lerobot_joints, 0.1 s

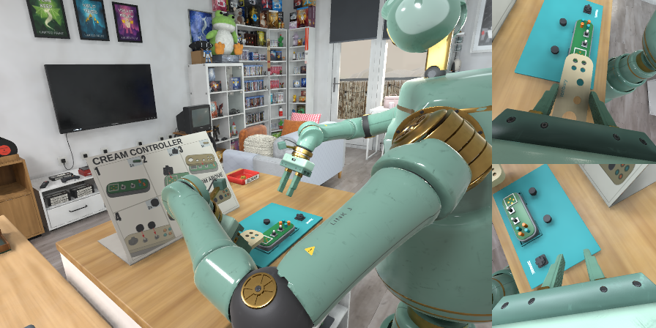R joints 68 56 -71 123 -130 73 -17, 453 -146 932, 26 45 -85, 87 -49 2, 36. L joints 51 54 -46 103 -110 99 -94, 441 206 930, -13 -60 -79, -98 19 2, 57. Torso joints 316. Base. Camera 111 721 1317, 47 -83 -29, -88 -48 -4
{"right_j1.pos": 67.6, "right_j2.pos": 55.9, "right_j3.pos": -71.4, "right_j4.pos": 122.8, "right_j5.pos": -130.4, "right_j6.pos": 72.7, "right_j7.pos": -17.1, "right_grip.pos": 33, "left_j1.pos": 51.4, "left_j2.pos": 54.0, "left_j3.pos": -46.1, "left_j4.pos": 103.0, "left_j5.pos": -110.2, "left_j6.pos": 98.6, "left_j7.pos": -93.7, "left_grip.pos": 52, "t1.pos": 316.3, "forward.pos": 0.0, "left.pos": 0.0, "turn_left.pos": 0.0}

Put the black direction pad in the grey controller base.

{"right_j1.pos": 68.0, "right_j2.pos": 54.2, "right_j3.pos": -73.3, "right_j4.pos": 127.2, "right_j5.pos": -129.1, "right_j6.pos": 74.2, "right_j7.pos": -21.8, "right_grip.pos": 33, "left_j1.pos": 51.4, "left_j2.pos": 54.0, "left_j3.pos": -46.1, "left_j4.pos": 103.0, "left_j5.pos": -110.2, "left_j6.pos": 98.6, "left_j7.pos": -93.7, "left_grip.pos": 43, "t1.pos": 316.4, "forward.pos": 0.0, "left.pos": 0.0, "turn_left.pos": 0.0}
